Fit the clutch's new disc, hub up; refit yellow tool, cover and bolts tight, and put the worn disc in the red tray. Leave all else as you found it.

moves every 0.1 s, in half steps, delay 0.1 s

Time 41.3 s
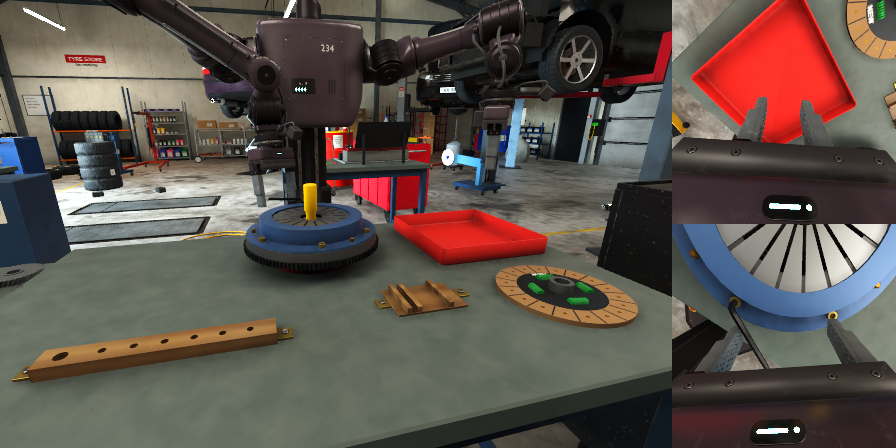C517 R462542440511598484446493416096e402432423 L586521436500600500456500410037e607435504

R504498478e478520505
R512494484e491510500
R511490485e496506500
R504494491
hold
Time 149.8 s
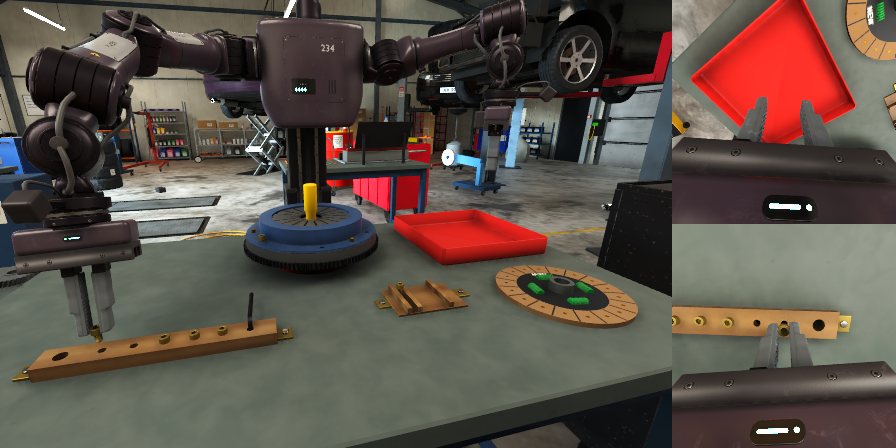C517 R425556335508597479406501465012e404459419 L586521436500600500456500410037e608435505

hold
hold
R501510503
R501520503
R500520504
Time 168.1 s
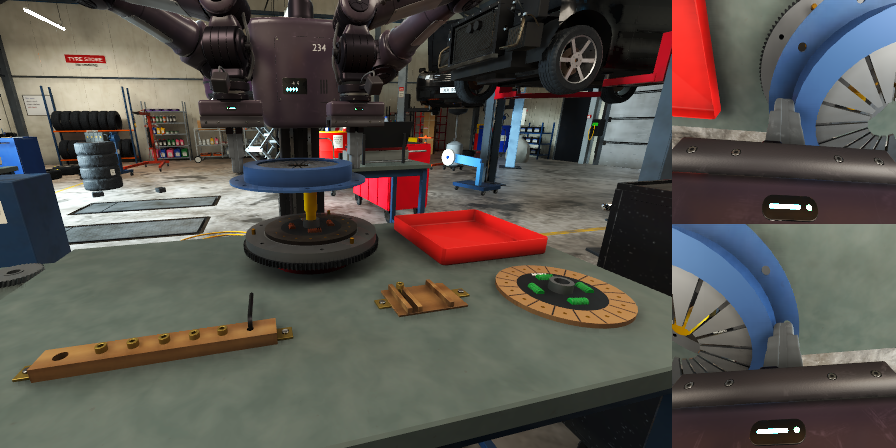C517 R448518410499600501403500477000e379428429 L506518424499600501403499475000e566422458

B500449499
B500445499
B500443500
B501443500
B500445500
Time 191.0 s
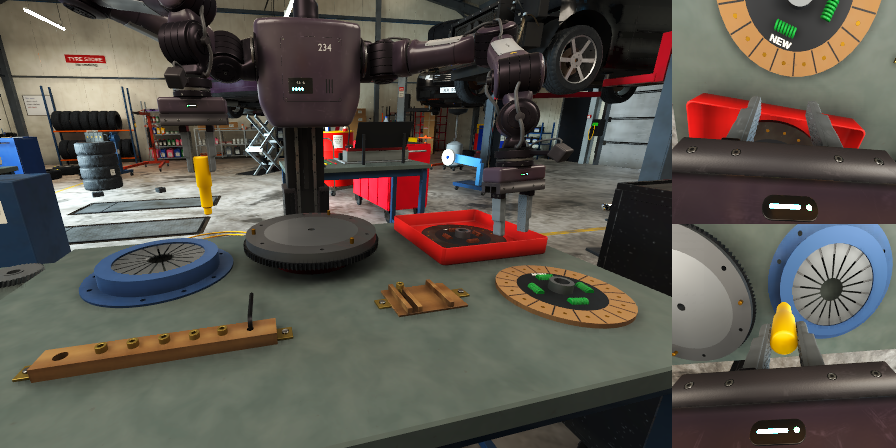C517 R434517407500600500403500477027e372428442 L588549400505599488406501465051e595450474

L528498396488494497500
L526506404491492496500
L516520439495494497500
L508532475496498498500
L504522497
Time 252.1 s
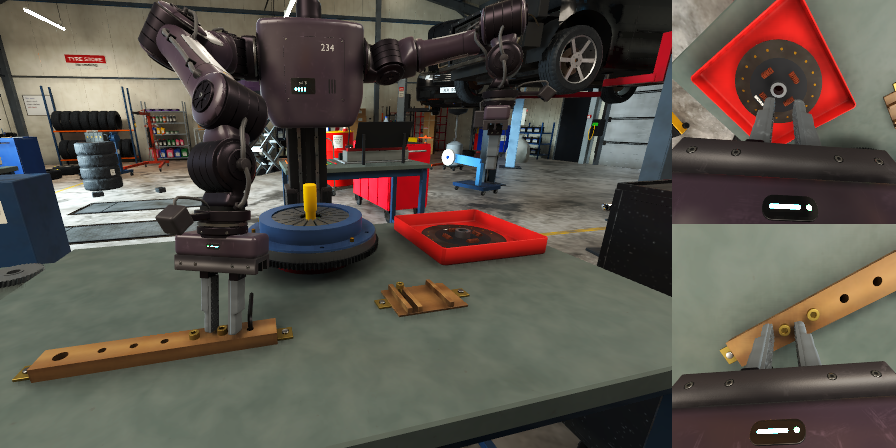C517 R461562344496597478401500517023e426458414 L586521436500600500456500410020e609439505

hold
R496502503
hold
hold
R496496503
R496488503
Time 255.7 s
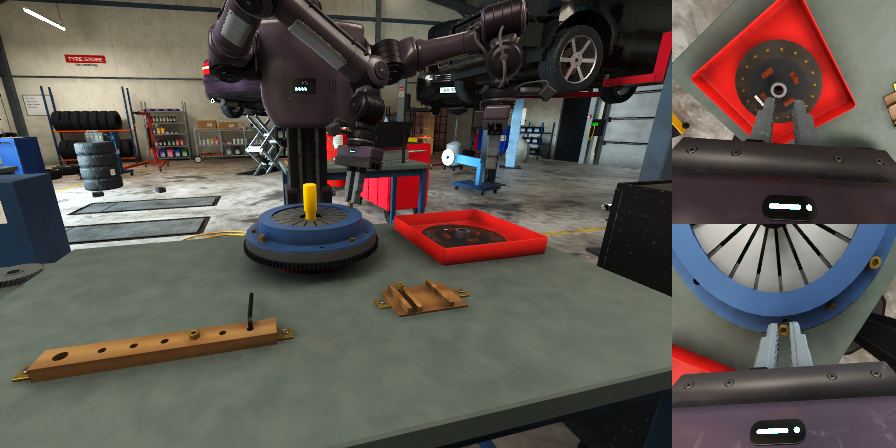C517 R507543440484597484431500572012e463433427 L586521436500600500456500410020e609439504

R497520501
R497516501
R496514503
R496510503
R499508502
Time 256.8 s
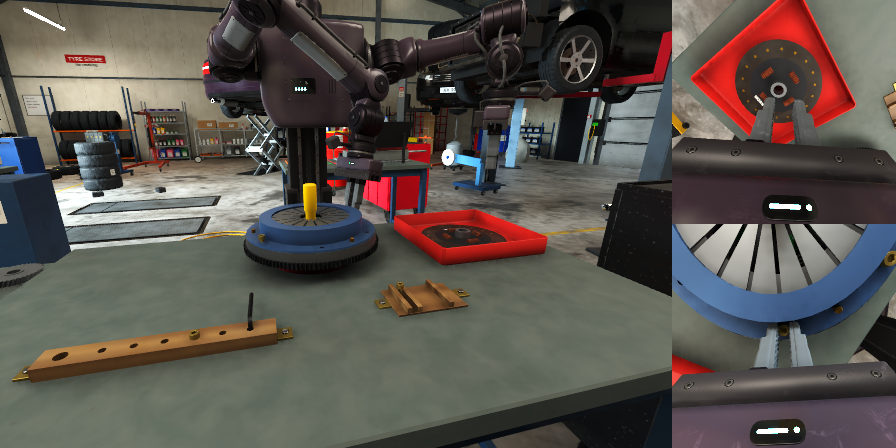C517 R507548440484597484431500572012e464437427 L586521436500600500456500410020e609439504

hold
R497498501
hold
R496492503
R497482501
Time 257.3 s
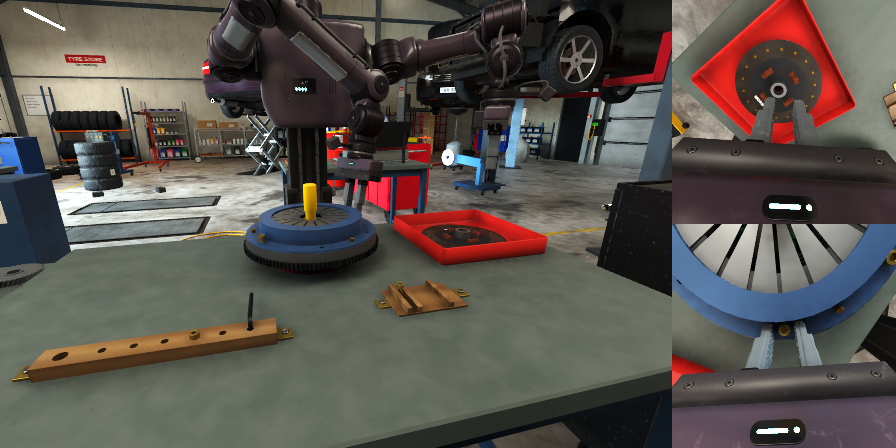C517 R507548440484598484431500572024e464437427 L586521436500600500456500410020e609439504

R497468501
R497454501
R493458488500498500500
R489474462500492500500
R484486432500484500500e470478492
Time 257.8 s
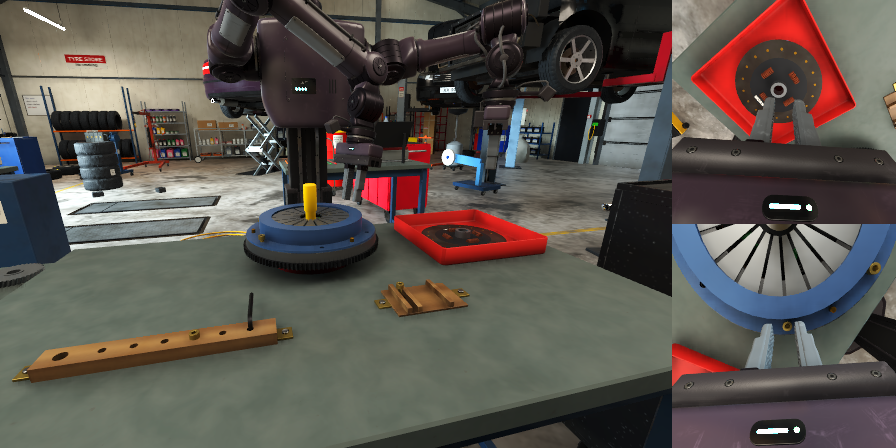C517 R507539438485598484430500571024e461431426 L586521436500600500456500410020e609439504

R477488400500478500500e460472492
R469488383500474500500
R462488384500472500500
R450490392500472500500
R429494402498472499500
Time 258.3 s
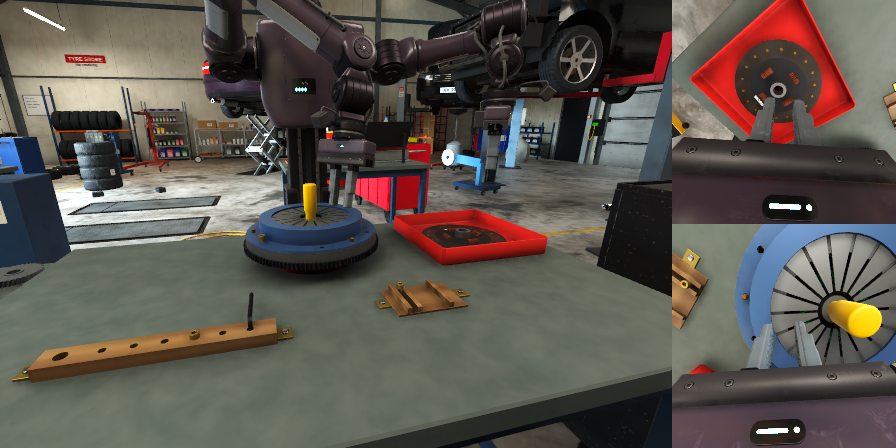C517 R499536409488598482415500553024e448425423 L586521436500600500456500410020e609439504

R417496409498472499500
R413498414498472499500e410514484
R416504411498474499500e408536480
R420514408500474500500e416554482
R429524404500472500500e435556487
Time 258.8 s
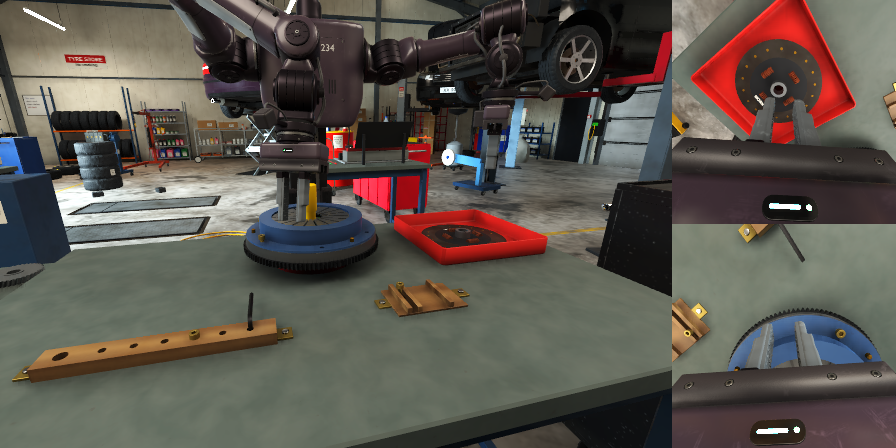C517 R477536383494598479405501530024e424427419 L586521436500600500456500410020e609439505

R438532402500472500500e459558489
R443536402499472502500e477554491
R443538402497472501500e491556491
R444538400498472499500e504556491
R443540402498474499500e518560491
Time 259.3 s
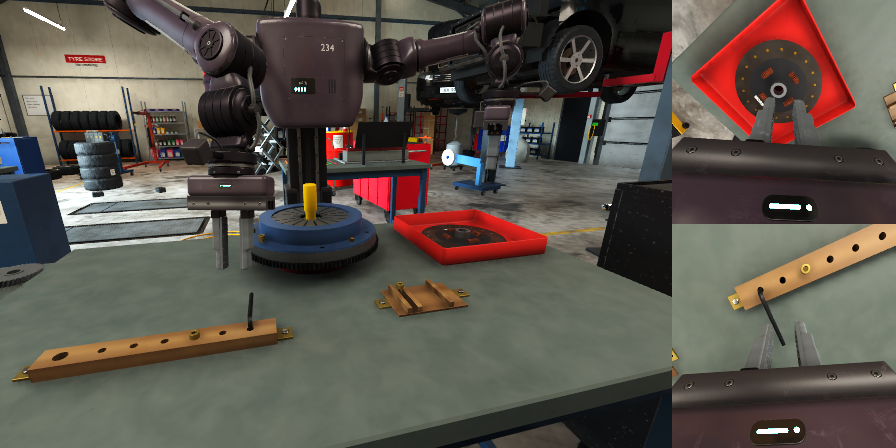C517 R460546355499598478400500504024e413442416 L586521436500600500456500410020e609439505

R456542421498478499500e528564491
R476544457498486499500e528556493
R492534485e522540495
hold
hold
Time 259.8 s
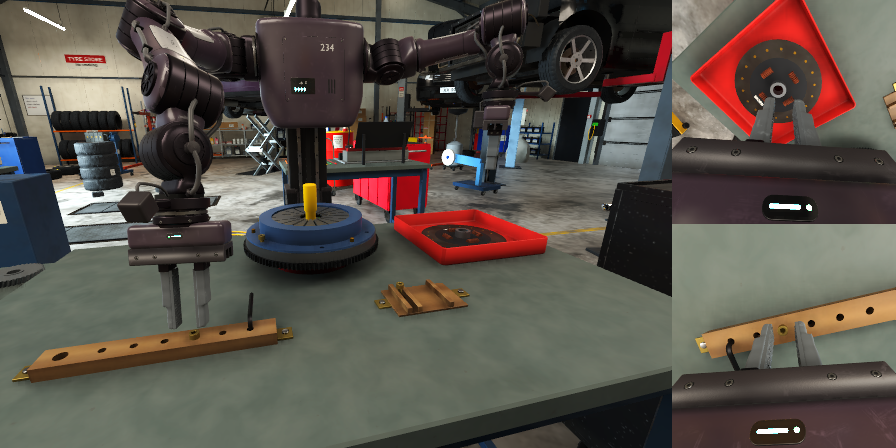C517 R452557340502598478400500490024e417456415 L586521436500600500456500410020e609439505

R500498504
hold
hold
hold
R500500504
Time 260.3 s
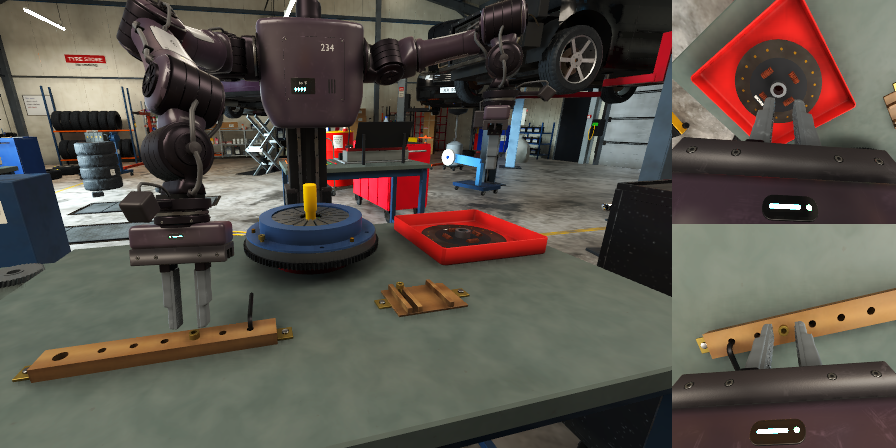C517 R452557340502597478400500491024e417456415 L586521436500600500456500410020e609439505

hold
hold
hold
R499508502
R501520503
R499520502
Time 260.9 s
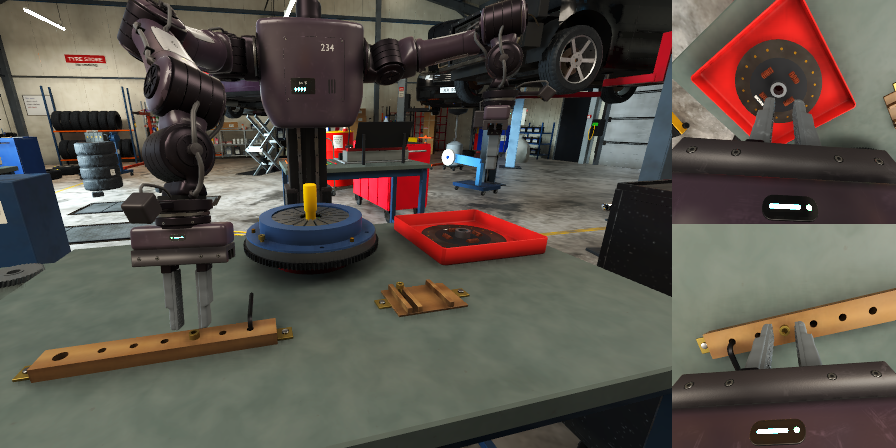C517 R452558340502597478400500491024e417456415 L586521436500600500456500410020e609439505

R497514501
R498508504
hold
hold
R496500503500500500476
hold
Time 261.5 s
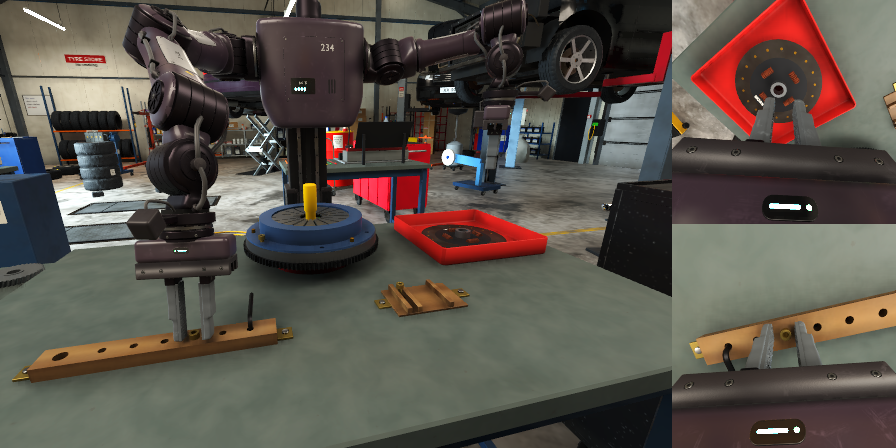C517 R453562340502597478400500490023e419459415 L586521436500600500456500410020e609439505

hold
hold
hold
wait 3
R499494502
R499486502
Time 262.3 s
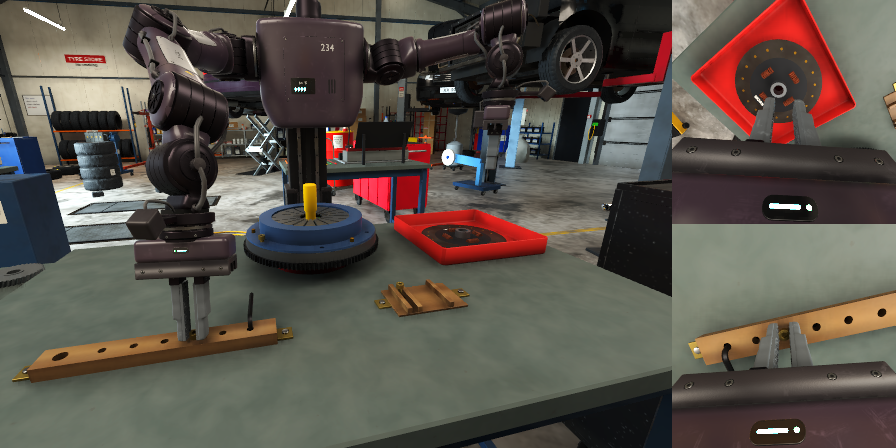C517 R452562340502597478400500490012e419459415 L586521436500600500456500410020e609439505

R499472502
R501462507
R517462526500498500500
R535468548500496500500
R551466569500494500500
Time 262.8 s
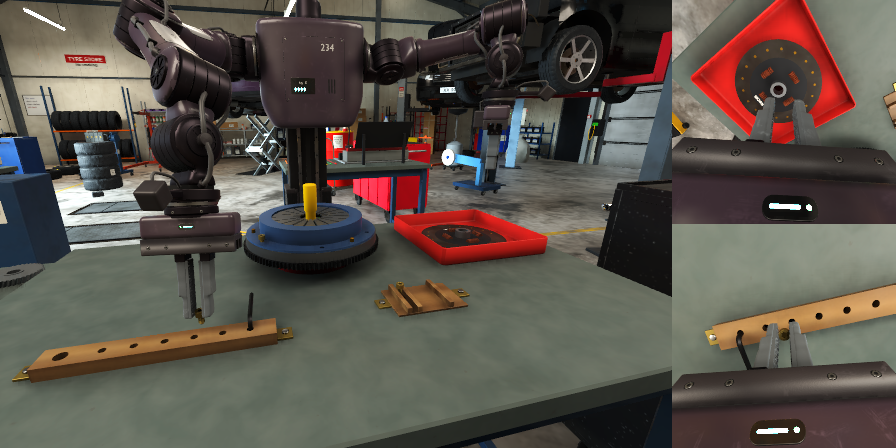C517 R455554344503597478401500489012e416454415 L586521436500600500456500410020e609439505

R565460582500492500500
R570454586500492500500e504464502
R570454586500494500500e511468501
R570456589503494499500
R570458589503492499500
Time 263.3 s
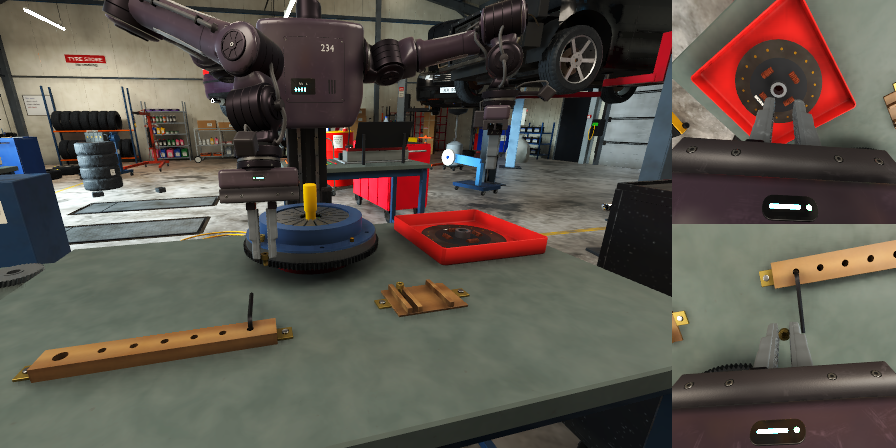C517 R476541368504597478402500482012e413443416 L586521436500600500456500410020e609439505

R570464586500492500500
R567470583500494500500
R550484566502494501500
R531498541
R515516520
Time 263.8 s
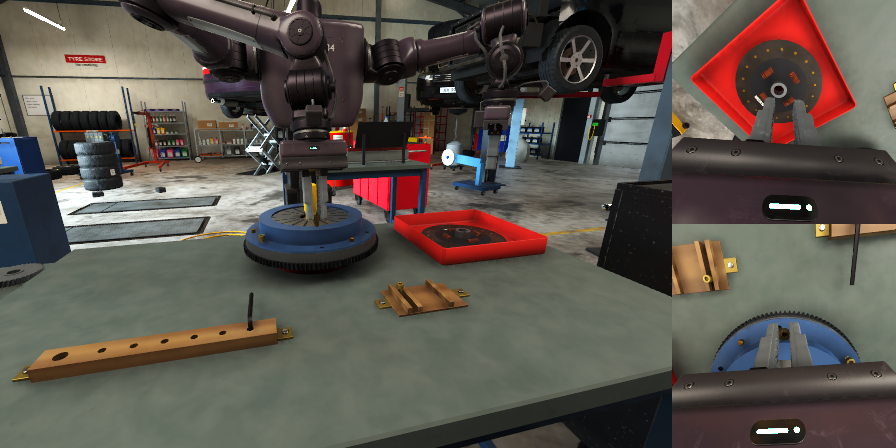C517 R492535387505597478403500477012e421441415 L586521436500600500456500410020e609439505

R501528507
R495522502
hold
L498498504
hold
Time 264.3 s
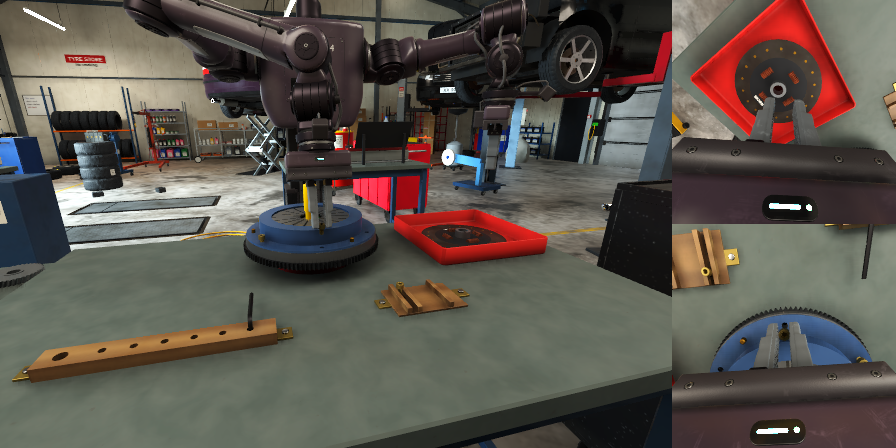C517 R492540388505598478403500477012e421443415 L586521436500600500456500410020e609439505

hold
hold
hold
R496498500
hold
R497498501
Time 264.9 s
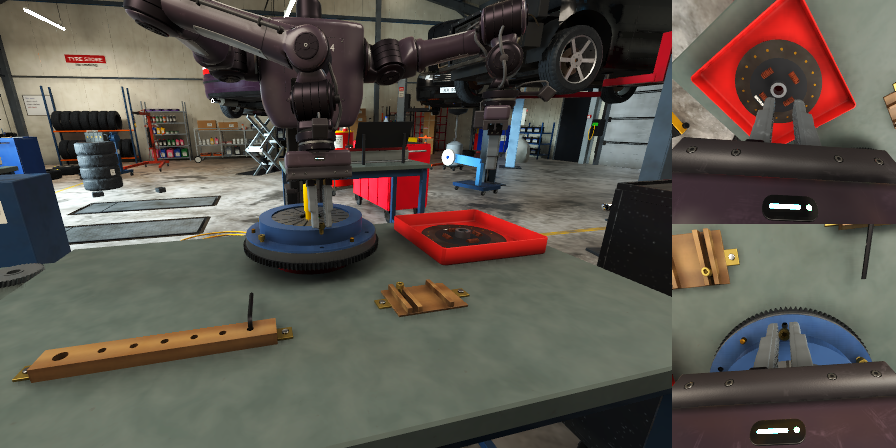C517 R492540388505598478403500477012e421443415 L586521436500600500456500410020e609439505

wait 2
R497512501
R498524504e507508499
R498526504
R499520502
R497516501
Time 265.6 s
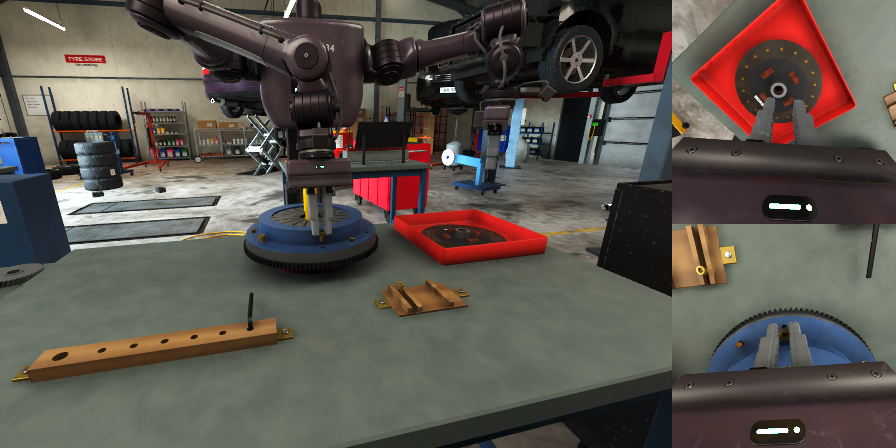C517 R492544388505598478403500477012e423445415 L586521436500600500456500410020e609440505

R497512501
R496512503
R496510503
R497504501
hold
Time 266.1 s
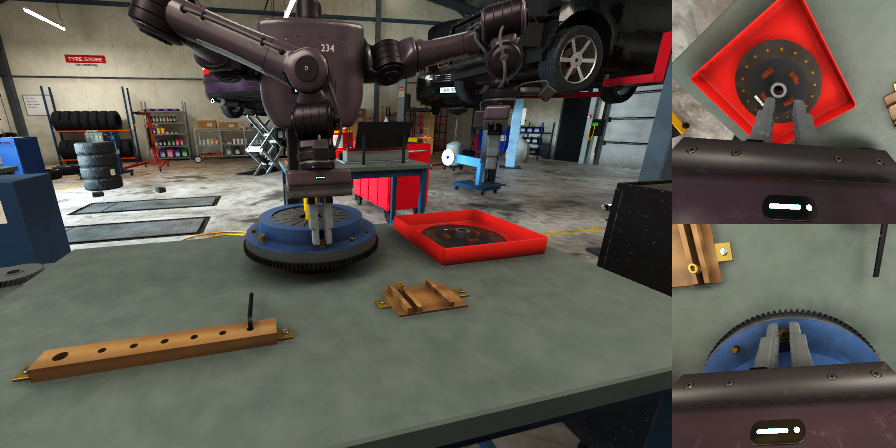C517 R492548388505597478403500477012e423447415 L586521436500600500456500410020e609440505

hold
R497500501498500499512
hold
hold
hold
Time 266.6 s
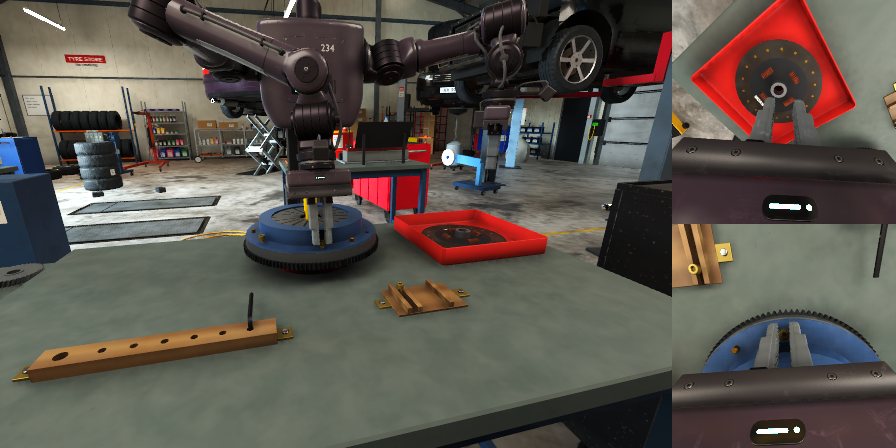C517 R492548388505597478403500477012e423447415 L586521436500600500456500410020e609440505

hold
hold
R497496501
R496486503
R496474503
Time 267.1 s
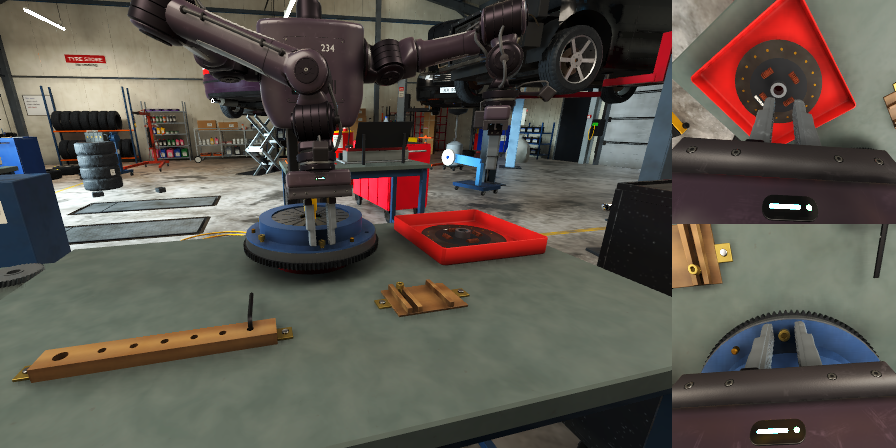C517 R492548388505597478403500477024e423447415 L586521436500600500456500410020e609440505

R497460501
R504452500500496500500
R526460492500480500500
R553478481502460501500
R584508467502438501500
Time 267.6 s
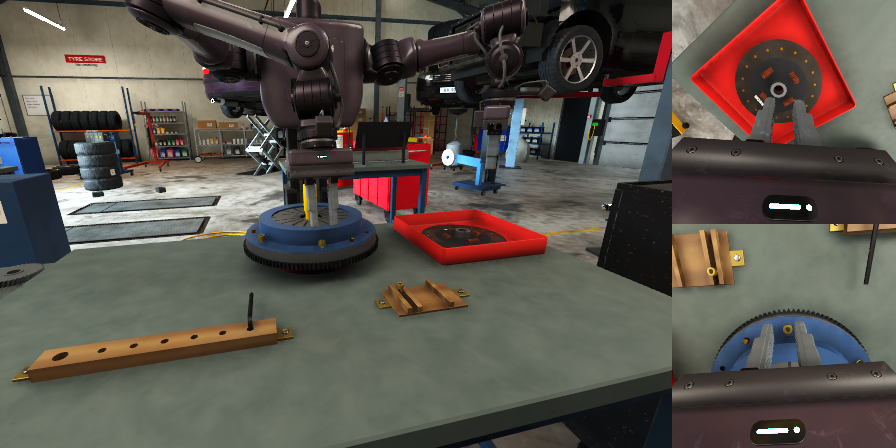C517 R495538387507597478405500470024e423442415 L586521436500600500456500410020e609440505

R604540459502422501500e602524504
R606560460500420500500e616538513
R598566462499426497500e617550525
R569562476497446496500e591556523
R535554488497470496500
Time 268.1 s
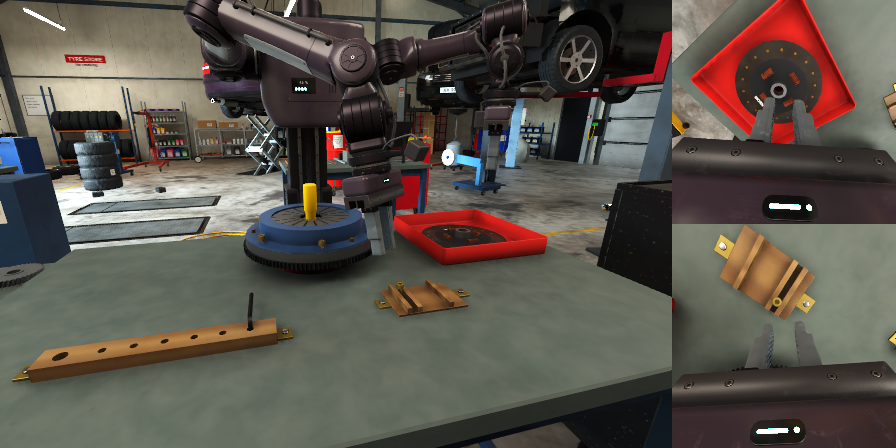C517 R524551376518598489448500414024e453452419 L587521436500600500456500410020e609439505

R508534497
R499512502498498499500
R496502503498500499500
hold
hold
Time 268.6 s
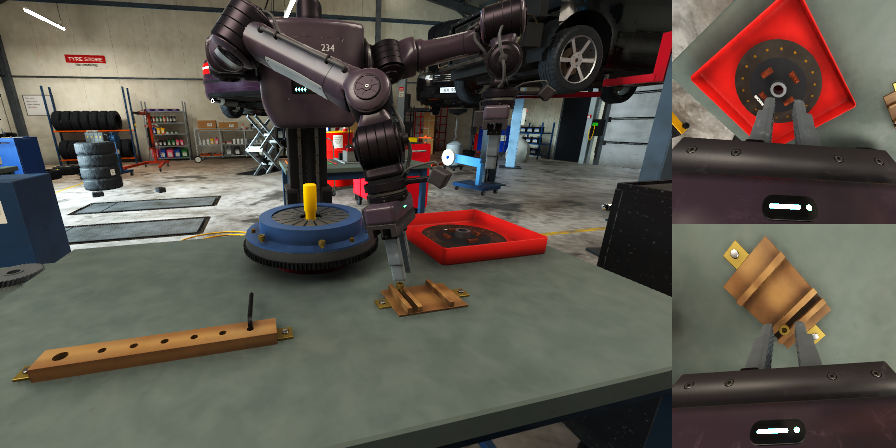C517 R527557375520597490456500410024e456456420 L586521436500600500456500410020e609439505

R497508501
R497522501e512532508
R498524504e511534510
R496518503
R496508503
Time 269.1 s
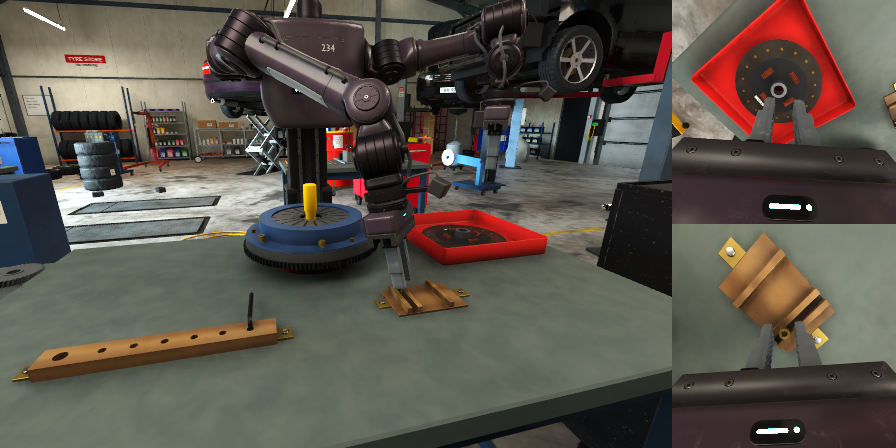C517 R527562375520597490456500410024e457460421 L586521436500600500456500410020e609439505

hold
hold
R496496500500500500477
R496498500
hold
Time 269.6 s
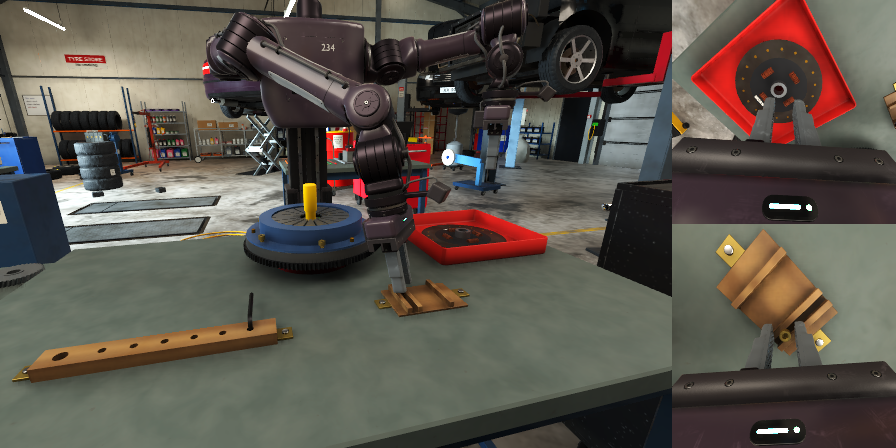C517 R527563374520597490456500410024e457461421 L586521436500600500456500410020e609439505

hold
hold
hold
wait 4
R496496505
hold
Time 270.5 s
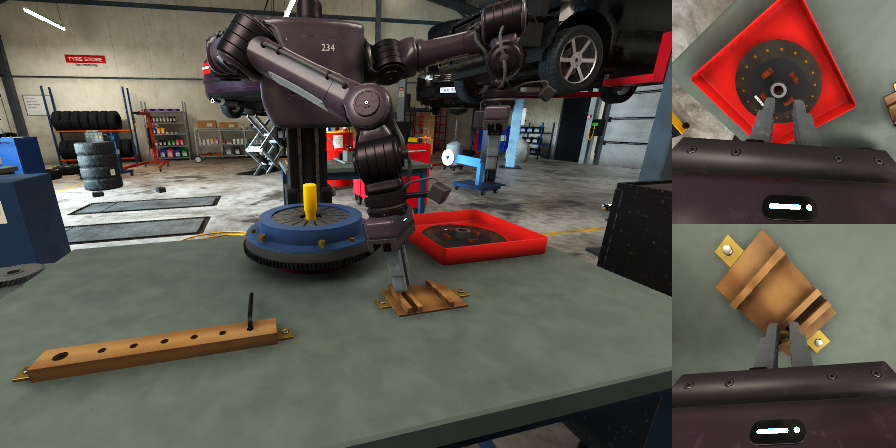C517 R527563374520597490456500410012e457461421 L586521436500600500456500410020e609439505

hold
hold
R496494503
R496486503
R496472503
R494462508
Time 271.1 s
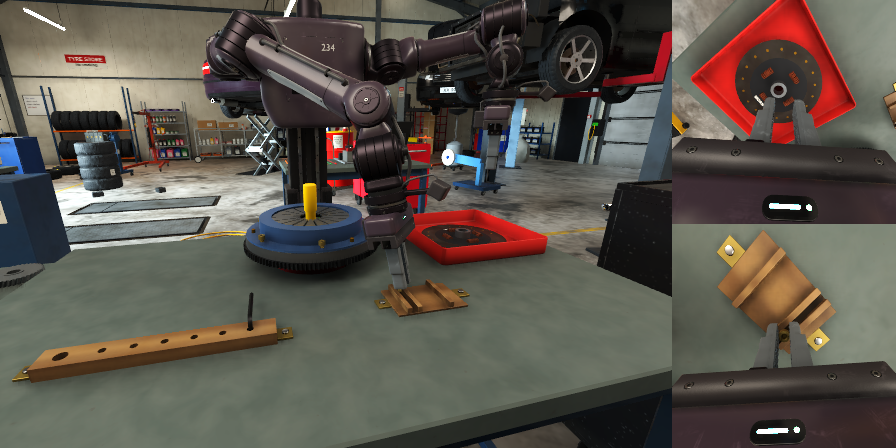C517 R527561375520597490456500410012e456460421 L586521436500600500456500410020e609439505

R489454528500496500500
R480448555500492500500
R471432579500490500500
R465422596501488498500
R464428607502486501500
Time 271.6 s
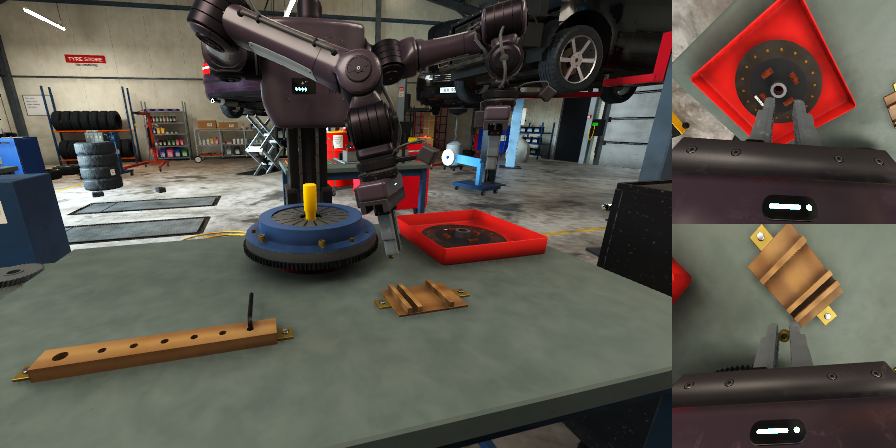C517 R523548385521597490460499408012e445448417 L586521436500600500456500410020e609439505

R463442609502484501500
R472468586502488501500
R481494558502492501500
R491518529
R496530509
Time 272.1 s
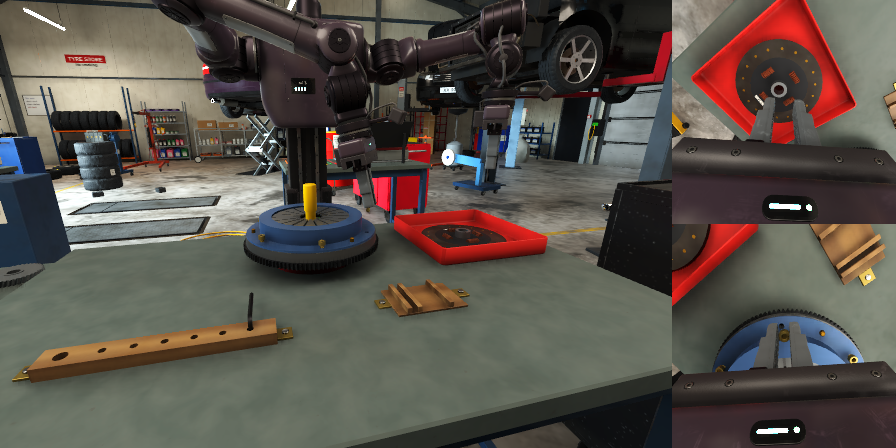C517 R516535409522597493471500404012e432438416 L586521436500600500456500410020e609439505

R497522501
hold
hold
hold
R499510502
